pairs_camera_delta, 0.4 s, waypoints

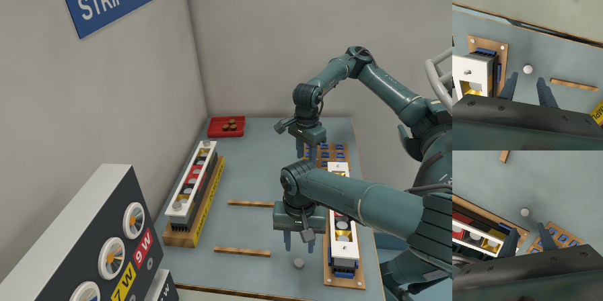R 244 22 1011, 13 82 56, -51 -43 74, 40. L 172 224 781, 12 82 56, -97 -3 25, 40. Base. Camera 715, -12 -82 -56

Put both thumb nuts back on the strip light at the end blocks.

R: position x=-6 y=+28 z=+8 rotation rx=-4.9 ry=-32.0 rz=-22.2 | L: position x=+0 y=+1 z=+1 rotation rx=-0.3 ry=+0.1 rz=+0.1 | base forward=+0 left=+0 turn_left=+0.0
